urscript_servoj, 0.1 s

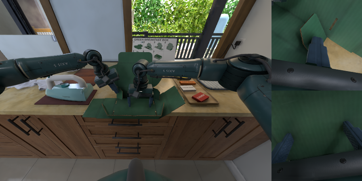R joints 102 15 -102 86 -78 82 -110, 472 -21 915, 0 0 -100, 2 100 0, 100. L joints 103 38 -98 91 -74 69 -117, 530 111 965, 15 -34 -93, -18 91 -36, 0. Torso joints 324. Base. Head 0 36. Camera 115 0 1268, 81 0 -59, 0 -100 0
servoj([1.7831, 0.2695, -1.7816, 1.5096, -1.3553, 1.4322, -1.9207]) # right
rq_move(23) # right
servoj([1.7921, 0.6649, -1.7022, 1.5826, -1.2967, 1.2126, -2.0403]) # left
rq_move(255) # left
set_torso([0.324])
set_base([0.000, 0.000, 0.0000])
set_head([0.0023, 0.6280])

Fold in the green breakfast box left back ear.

servoj([1.7648, 0.2748, -1.7895, 1.5114, -1.3595, 1.4158, -1.9251]) # right
servoj([1.7870, 0.6559, -1.7009, 1.5729, -1.2942, 1.2117, -2.0430]) # left
rq_move(254) # left
set_base([0.000, 0.000, -0.0001])
